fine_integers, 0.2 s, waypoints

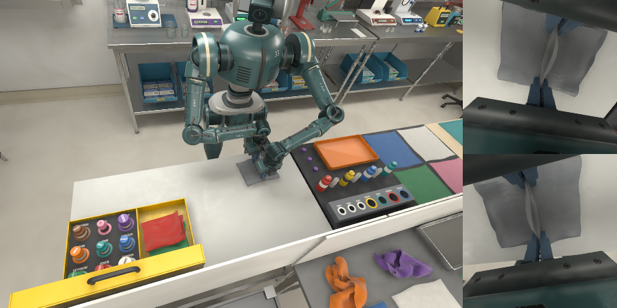R 300 7 33, 8 1 -100, 12 -99 0, 4. L 397 15 33, -8 0 -100, -10 99 1, 4. Base. Camera 931 -417 961, -57 27 -77, 27 95 13
30006,655,3349,-31273,-1855,-1245,402,39711,1530,3338,1542,-30556,-85,351,0,0,0

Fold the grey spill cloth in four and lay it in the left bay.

30006,655,5949,-31286,-1849,-1269,181,39711,1530,5938,1598,-30545,-2,99,3,14,-1
